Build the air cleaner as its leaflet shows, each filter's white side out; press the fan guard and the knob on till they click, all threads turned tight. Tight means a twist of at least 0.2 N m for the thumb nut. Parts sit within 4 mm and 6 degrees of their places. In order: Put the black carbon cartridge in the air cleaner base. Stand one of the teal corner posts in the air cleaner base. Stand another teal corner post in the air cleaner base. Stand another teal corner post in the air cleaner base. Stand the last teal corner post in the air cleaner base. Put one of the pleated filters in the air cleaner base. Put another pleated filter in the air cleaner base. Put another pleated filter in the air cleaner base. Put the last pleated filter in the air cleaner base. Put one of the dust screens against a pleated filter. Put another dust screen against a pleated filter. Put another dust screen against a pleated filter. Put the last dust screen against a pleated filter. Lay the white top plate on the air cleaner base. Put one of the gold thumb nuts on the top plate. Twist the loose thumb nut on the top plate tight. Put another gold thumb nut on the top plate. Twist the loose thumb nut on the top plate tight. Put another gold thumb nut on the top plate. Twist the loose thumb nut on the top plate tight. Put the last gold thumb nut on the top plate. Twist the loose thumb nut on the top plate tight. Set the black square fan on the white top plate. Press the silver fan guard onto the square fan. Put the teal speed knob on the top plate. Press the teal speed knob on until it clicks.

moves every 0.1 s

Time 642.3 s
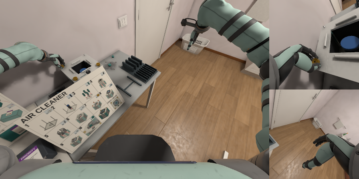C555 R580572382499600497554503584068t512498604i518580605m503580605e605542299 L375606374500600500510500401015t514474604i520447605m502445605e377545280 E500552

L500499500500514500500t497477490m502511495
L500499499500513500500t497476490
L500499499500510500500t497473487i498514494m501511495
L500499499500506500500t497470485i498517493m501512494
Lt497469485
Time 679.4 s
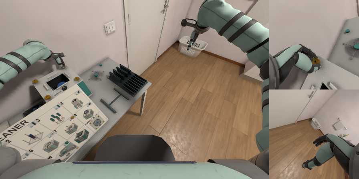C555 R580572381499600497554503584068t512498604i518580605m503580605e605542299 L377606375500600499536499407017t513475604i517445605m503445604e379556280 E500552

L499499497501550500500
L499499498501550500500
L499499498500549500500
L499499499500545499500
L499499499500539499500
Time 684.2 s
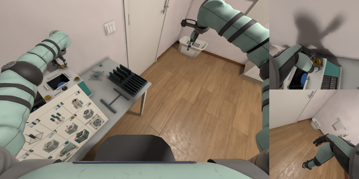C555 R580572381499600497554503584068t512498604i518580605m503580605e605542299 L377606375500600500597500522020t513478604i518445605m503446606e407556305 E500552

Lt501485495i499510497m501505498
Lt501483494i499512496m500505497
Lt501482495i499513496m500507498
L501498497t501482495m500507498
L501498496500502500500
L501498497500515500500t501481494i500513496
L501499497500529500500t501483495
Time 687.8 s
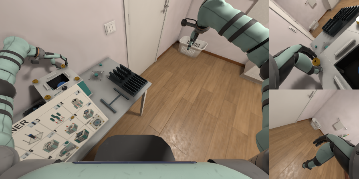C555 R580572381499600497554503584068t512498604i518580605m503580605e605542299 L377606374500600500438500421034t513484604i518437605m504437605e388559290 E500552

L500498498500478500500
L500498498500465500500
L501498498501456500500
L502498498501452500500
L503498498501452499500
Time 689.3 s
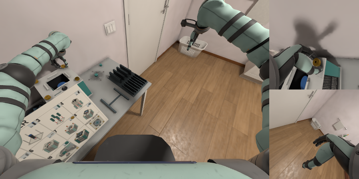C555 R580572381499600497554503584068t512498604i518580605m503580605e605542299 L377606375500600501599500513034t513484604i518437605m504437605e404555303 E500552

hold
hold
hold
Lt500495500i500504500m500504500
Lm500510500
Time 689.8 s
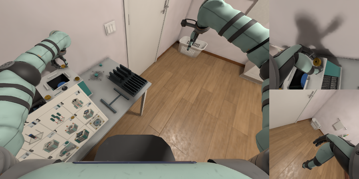C555 R580572381499600497554503584068t512498604i518580605m503580605e605542299 L377606375500600500598500521032t513483604i518438605m504438605e406555304 E500552

Lt500495500i500505500m500504500
Lt500496500i500504500m500504500
Lt500496500i500504500m500503500
Lt500496500i499500500
Lt500496499i500503499m500500499
Lt501489497i500507498m500501499
Lt501487496i500509498m500503499
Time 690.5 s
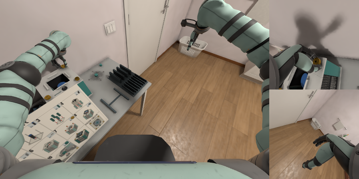C555 R580572381499600497554503584068t512498604i518580605m503580605e605542299 L377606375500600500598500521020t513477604i518444605m504445605e406555304 E500552

Lt501486496i499510498m500505499
hold
Lt501486496i499510497
L501499497500507500500
L501499497500522500500t501485496
L500498497500535500500t500484495i500511497m500505498e461498474
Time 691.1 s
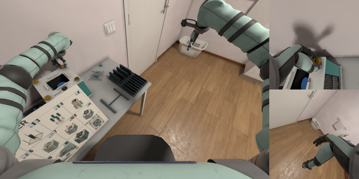C555 R580572381499600497554503584068t512498604i518580605m503580605e605542298 L377606375500600500600500506018t514476604i518444605m503445605e399556300 E500552

L500499497500543499500t500482494i500513496m500506498
L500499497500548499500
L500499498500550499500t500482494
L501499498500550499500i498514496
L501498498500549499500
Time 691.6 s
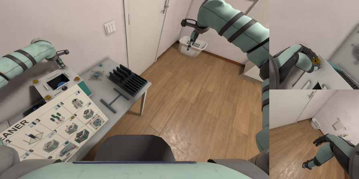C555 R580572381499600497554503584068t512498604i518580605m503580605e605542299 L377606375500600499561499420017t513475604i518444606m503445605e381554283 E500552

L501499498500549500500
L501499498501550500500
L501499498501550499500
L500498498500549499500
L501498498500547499500
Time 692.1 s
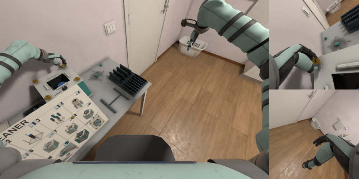C555 R580572381499600497554503584068t512498604i518580605m503580605e605542299 L377606374500600499481499402018t513475604i517444606m503445605e379557279 E500552

L501499499500542499500
L501499499501531500500
L502498498501516500500
Lt500483494m501507497
hold
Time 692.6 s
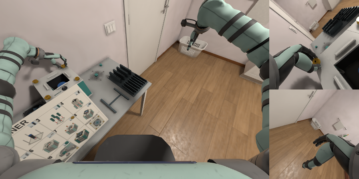C555 R580572381499600497554503584068t512498604i518580605m503580605e605542299 L377606374501600501438501421018t513475604i517445606m503445605e388559290 E500552

Lt500484495i500512496
Lt500491498i500507498m500504499
Lt500499500i500501500m500501500
Lt501500500i499499500m500499500
Lt501501500i499498500m500498500
Lt501501500i500498500m500498500
Lt500502500i500497500m500497500
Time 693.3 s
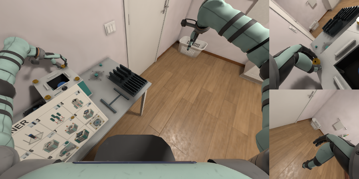C555 R580572381499600497554503584068t512498604i518580605m503580605e605542299 L377606375500600500439500421023t513478605i517442606m503443605e388559290 E500552

Lt500506500i500494500m500494500
Li500495500
Li500497500
hold
hold
Li500501500
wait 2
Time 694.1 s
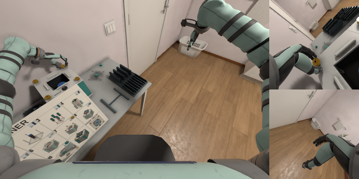C555 R580572381499600497554503584068t512498604i518580605m503580605e605542299 L377606375500600500439500421034t513484605i517438606m503437605e388559290 E500552

L501498498500493501500
L501498498499478501500
L500497498500465500500e476494472
L501498498501456499500
L502498497501452499500
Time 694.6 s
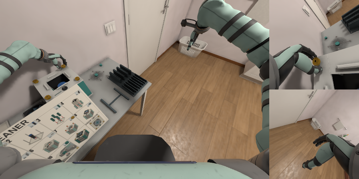C555 R580572382499600497554503584068t512498604i518580605m503580605e605542299 L377606374500600499492499400034t513484605i517438606m503437605e379556280 E500552

L502498498501452500500
L502498500500451500500
L501498500500450500500
L500498500501450501500
L500497500501451501500
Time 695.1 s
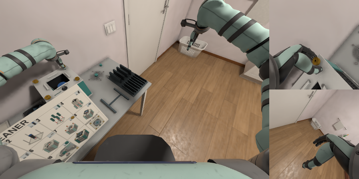C555 R580572382499600497554503584068t512498604i518580605m503580605e605542299 L377606375501600500575500434034t513484605i517438606m503437605e381552283 E500552

L501497499500451500500
L501498498499450500500
L501498499499452501500
L502498499499458501500
L502498498499469501500
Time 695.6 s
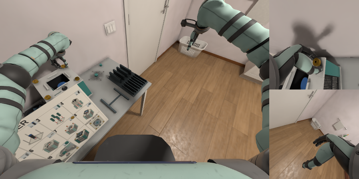C555 R580572381499600497554503584068t512498604i518580605m503580605e605542299 L377606375501600501600499508034t513484605i517438606m503437605e399555301 E500552

L502498497499484501500
hold
hold
hold
Lt500495500i500507500m501505500
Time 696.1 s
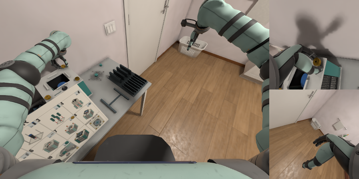C555 R580572381499600497554503584068t512498604i518580605m503580605e605542299 L377606375500600500598500521033t513484605i517438606m503437605e406555304 E500552

hold
Lt500495500i500507500m500505500
Lt500495500i500503500m500505500
Lt500496500m500505500
Lt500495499i500508498m500501499
Lt501487496i500513496m500502498
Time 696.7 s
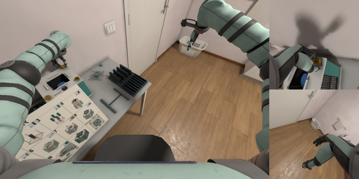C555 R580572381499600497554503584068t512498604i518580605m503580605e605542299 L377606375500600500598500521020t513477605i518444606m504445605e406555304 E500552

Lt501486496i500513496m500503498
Lt501488496
Lt501486496i499514496m500504499
L501498497500507500500
L501498497500522500500t501485496
L501498497500535499500t501484495i499515495e461496474
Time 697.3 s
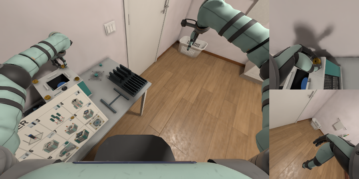C555 R580572381499600497554503584068t512498604i518580605m503580605e605542298 L377606375499600500600501506018t513476604i518445606m503446604e399555300 E500552

L500498497500544499500t501483495i499516495m500504499
L501498497500548499500t501482494i499517494m501505499
L501498498500549499500
L501499498500549499500t500485495i498516495m501504499
L501498498500550499500t500487496i498514496
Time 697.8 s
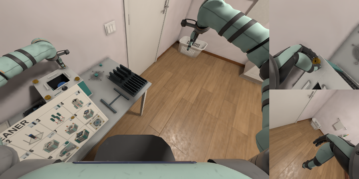C555 R580572381499600497554503584068t512498604i518580605m503580605e605542299 L377606375500600499561499421017t513475604i519444606m504445605e381553283 E500552

L501498498500550499500t501488497i498513496
L501499497501549499500t501490497m500504498
L501499497501549499500t501491497i498512496
L501498498500549500500t502492498m500503499
L501498498500547500500t502491497i499513496m501504499
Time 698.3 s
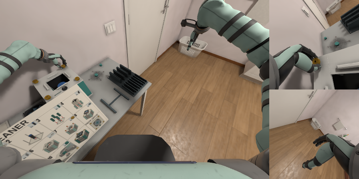C555 R580572381499600497554503584068t512498604i518580605m503580605e605542299 L377606374499600499472499404018t513476604i517444606m503445605e379556279 E500552

L500498498501542499500t502485495i499516495m501506498
L501498498501531499500t502482494i499517494m501507498
L502498497500515500500t501482494i499517494
hold
Lt500484495i500515495m500505498
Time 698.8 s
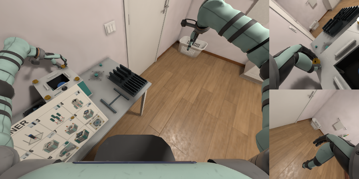C555 R580572381499600497554503584068t512498604i518580605m503580605e605542298 L377606374501600500439500421017t514476604i517446606m504445605e387559289 E500552

L501498497500500501500t501483494i500516495
Li500515495
Lt501484495
Lt500491498i500508498m500503499
Lt500499500i500501500m500501500
Lt500501500i499499500m500499500
Lt500501500i499498500m500498500
Lt500502500i499498500m500498500
Lt500502500i500498500m500498500
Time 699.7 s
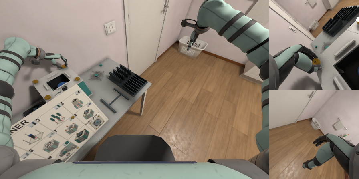C555 R580572381499600497554503584068t512498604i518580605m503580605e605542299 L377606374500600500439500421022t513478604i517443606m503443605e387559290 E500552

Lt500506500i500492499m500494500
Li500494499m500495500
hold
hold
Li500501500
hold
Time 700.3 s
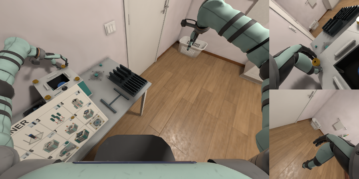C555 R580572381499600497554503584068t512498604i518580605m503580605e605542299 L377606374500600500439500421034t512484604i517437605m503437605e387559290 E500552

L500497499500493500500
L500497499500478500500
L501498498500465500500e475492472
L502498497500457500500
L502498497501453500500
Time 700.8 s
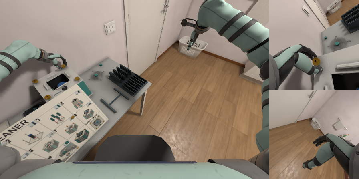C555 R580572381499600497554503584068t512498604i518580605m503580605e605542299 L377606374499600499482498402033t512484604i517438605m503437605e379555280 E500552

L502498499501451500500
L502499500501451499500
L502498500501451500500
L501498500500451501500
L500498499500450501500
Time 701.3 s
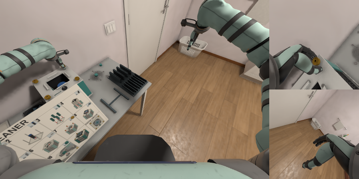C555 R580572382499600497554503584068t512498604i518580605m503580605e605542299 L377606374501600500568499427033t512484604i517438605m503437605e381550284 E500552

L500497499500450501500
L501498499500451501500
L502498498499453500500
L502498498499458500500
L502499498499469501500
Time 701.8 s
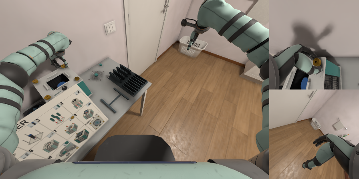C555 R580572381499600497554503584068t512498604i518580605m503580605e605542299 L377606375501600501600499507033t512484604i517438605m503437605e399553300 E500552

L502499497499484501500
hold
hold
hold
Lt500495500i500505500m500505500
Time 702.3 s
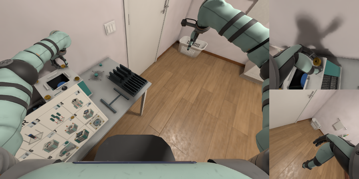C555 R580572381499600497554503584068t512498604i518580605m503580605e605542299 L377606375500600500598500521033t512484604i517438605m503437605e405553304 E500552

hold
Lt500495500i500505500m500506500
Lt500496500i500505500m500506500
Lt500496500i501500500
Lt500498499i500503499m500501499
Lt501490497i500508497m500502498
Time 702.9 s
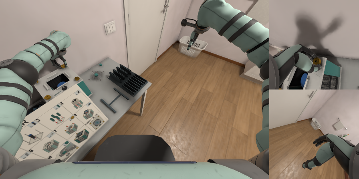C555 R580572381499600497554503584068t512498604i518580605m503580605e605542299 L377606375500600500598500521021t513478605i518442605m503445606e405553304 E500552

Lt501483495i499513497m501504498
Lt502482494i499513496m501505498
L500498498t502482494i499514496m500505498
L500498498500507500500m500506498
L500498498500522500500
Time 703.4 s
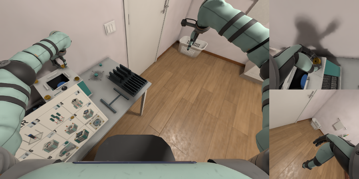C555 R580572381499600497554503584068t512498604i518580605m503580605e605542299 L377606375500600500599500512018t513475604i517444605m503447604e403554303 E500552

L500498498500535500500
L500498497500543499500
L500498498500548499500e465494468
L500498498500550499500
L501498498500549499500
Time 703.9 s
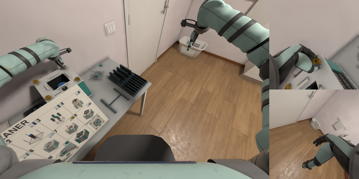C555 R580572382499600497554503584068t512498604i518580605m503580605e605542299 L377606375500600499574500433017t514475604i517443605m503447604e384552287 E500552

L502499499500549499500
L502499498501550499500
L502498498501549499500
L502498498500549500500t501483494i500516495
L502498498500549500500
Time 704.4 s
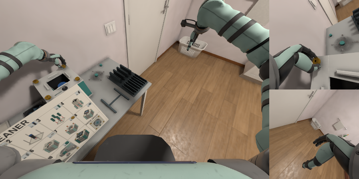C555 R580572382499600497554503584068t512498604i518580605m503580605e605542299 L377606374499600499491499400017t512474604i517443605m503447605e378553278 E500552

L501498498501547499500
L501498498501542499500
L502498498500531499500
L503498498500515500500
L503498497500504501500
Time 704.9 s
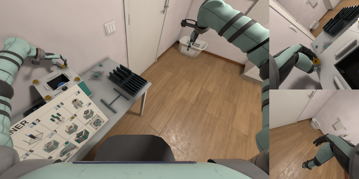C555 R580573381499600497554503584068t512498604i518580605m503580605e605542298 L377606374501600500440501420017t511475604i517444605m503447605e387558289 E500552

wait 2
Lt503490497i500508498m500503499
Lt500499500i500501500m500501500
Lt500501500i500499500m500499500
Lt500501500i500498500m500498500
L501498498t501501500i500498500m500498500
Lt501502500i500498500m500498500
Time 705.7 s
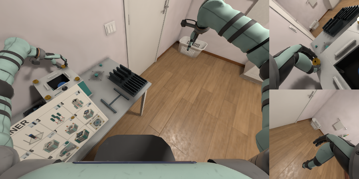C555 R580572381499600497554503584068t512498604i518580605m503580605e605542299 L377606375500600500440500420022t510477604i518441606m503444605e387558290 E500552

Lt501506500i500495500m501494500
Lt502506501i500496500m501493500
L501498498m500495500
hold
Lt501501500
hold
